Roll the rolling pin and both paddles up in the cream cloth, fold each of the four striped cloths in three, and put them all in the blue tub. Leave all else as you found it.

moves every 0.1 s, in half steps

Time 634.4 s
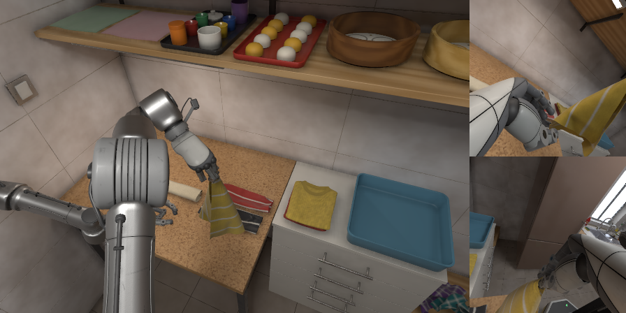C545 R476649384520598505557492418000t517543636i526553635m507549634r489546560e458575319 L436701387595525482481500402025t515470633i525429635m507428635r489457571e307648377

Rt503524491 L521504456500474500500
Rt503524491 L521504456500474500500t500501501
Rt503524491 L524504457500474500500
Rt503524491 L526502460500474500500
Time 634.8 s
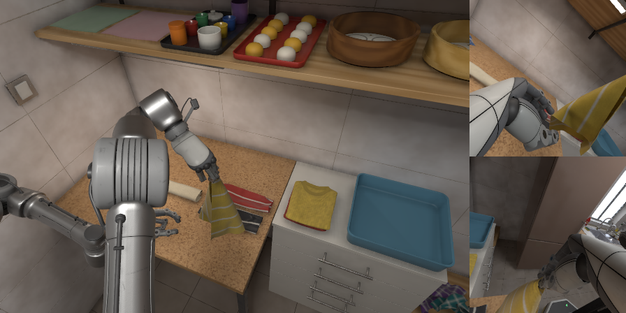C545 R476649384520598505557492418000t517543636i526553635m507549634r489546560e458575319 L440702379597525500500500400028t515471634i525428635m507428636r489457572e317656381

Rt503524491 L528502464500474500500
Rt503524491 L530504464500474500500
Rt503524491 L531504466502472499500e583564504
Rt503524491 L531504466502472499500e589564498
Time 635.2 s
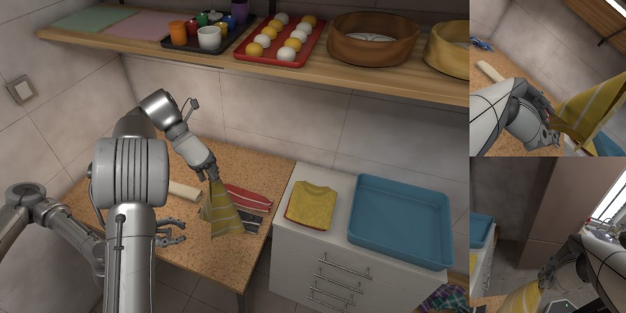C545 R476649384520598505557492418000t517543636i526553635m507549634r489546560e458575319 L445703374595525516517500401027t515471634i525428635m507428636r489457572e332668382

Rt503524491 L533504465501474497500e586566490
Rt503524491 L536504466501474497500e578582476
Rt503524491 L537506468502472496500e572596461
Rt503524491 L538506469502472496500e569598452
